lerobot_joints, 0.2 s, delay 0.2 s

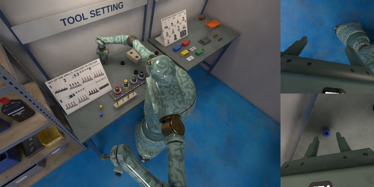R joints 99 73 -105 60 -111 94 -117, 452 -629 72, -1 0 -100, -96 26 1, 50. L joints 122 79 -94 126 154 -131 71, 353 353 242, 0 0 -100, -42 -91 0, 110. Torso joints 320. Base. Camera 339 467 1069, -15 -54 -83, -98 16 7
{"right_j1.pos": 99.4, "right_j2.pos": 73.2, "right_j3.pos": -105.3, "right_j4.pos": 59.9, "right_j5.pos": -110.9, "right_j6.pos": 94.3, "right_j7.pos": -117.2, "right_grip.pos": 46, "left_j1.pos": 122.5, "left_j2.pos": 79.2, "left_j3.pos": -93.8, "left_j4.pos": 125.9, "left_j5.pos": 153.8, "left_j6.pos": -131.0, "left_j7.pos": 71.2, "left_grip.pos": 100, "t1.pos": 320.4, "forward.pos": 0.0, "left.pos": 0.0, "turn_left.pos": 0.0}

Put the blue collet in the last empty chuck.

{"right_j1.pos": 97.1, "right_j2.pos": 72.7, "right_j3.pos": -104.9, "right_j4.pos": 59.4, "right_j5.pos": -109.7, "right_j6.pos": 91.5, "right_j7.pos": -115.1, "right_grip.pos": 46, "left_j1.pos": 122.5, "left_j2.pos": 79.1, "left_j3.pos": -93.9, "left_j4.pos": 125.9, "left_j5.pos": 153.8, "left_j6.pos": -131.0, "left_j7.pos": 71.2, "left_grip.pos": 100, "t1.pos": 320.5, "forward.pos": 0.1, "left.pos": -0.1, "turn_left.pos": 0.0}
